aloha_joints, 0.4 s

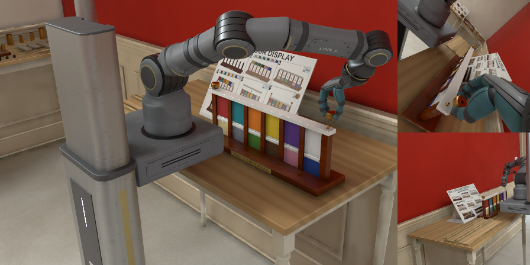R joints 86 58 56 66 -13 95 -118, 347 -318 992, 0 0 -100, 16 99 0, 20, tips 14 22 104, 20 55 105, 6 55 105. Torso joints 578. Base. Camera -606 -1000 1461, 56 72 -41, 78 -63 -5
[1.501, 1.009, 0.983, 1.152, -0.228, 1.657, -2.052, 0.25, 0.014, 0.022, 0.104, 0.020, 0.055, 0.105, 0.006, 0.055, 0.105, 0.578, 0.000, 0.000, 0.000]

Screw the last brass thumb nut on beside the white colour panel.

[1.512, 1.006, 0.983, 1.172, -0.228, 1.644, -2.056, 0.07, 0.015, 0.032, 0.102, 0.020, 0.050, 0.104, 0.005, 0.050, 0.104, 0.578, 0.000, 0.000, 0.000]
